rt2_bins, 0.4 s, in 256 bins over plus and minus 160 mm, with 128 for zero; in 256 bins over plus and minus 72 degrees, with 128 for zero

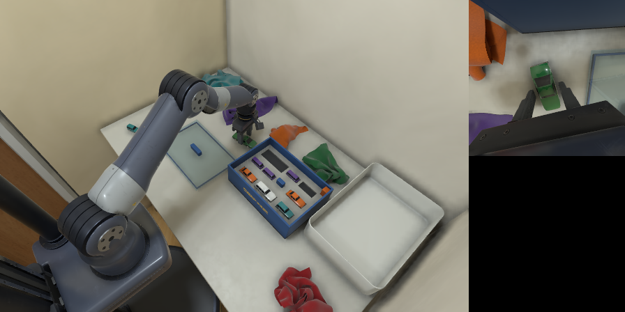R 652 158 831, 0 0 -100, -97 -24 0, 49. Base. Camera 150 -399 1690, 38 47 -80, 78 -63 -1

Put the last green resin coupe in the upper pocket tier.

0 128 128 121 128 128 128 141 128 128 128
